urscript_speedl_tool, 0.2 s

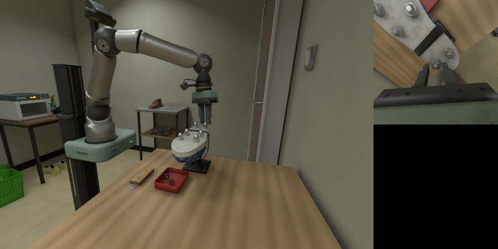R 78 157 670, 8 99 -8, -54 11 84, 30. Base. Camera 348, 0 25 97, 100 -1 0

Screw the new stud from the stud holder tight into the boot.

speedl(in_tool([-0.002, -0.003, 0.025, -0.39, 0.02, -0.60]), a=5)
rq_move(185)
set_base([0.000, 0.000, 0.00])
